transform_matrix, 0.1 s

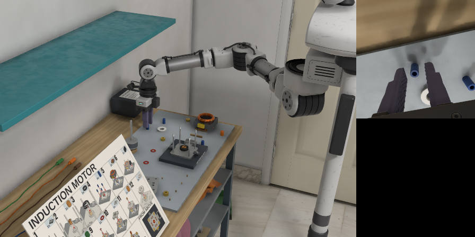R 824 -117 859, 0 1 -100, -1 -100 -1, 26. Base. Camera 102 1380 1733, 33 -83 -46, -93 -38 2
matrix: 1.000 -0.008 0.004 0.824 -0.008 -1.000 0.007 -0.117 0.004 -0.007 -1.000 0.859; gripper: 0.026
base: 0.000 0.000 0.000

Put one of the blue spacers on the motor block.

matrix: 1.000 -0.008 0.005 0.824 -0.008 -1.000 0.007 -0.116 0.005 -0.007 -1.000 0.850
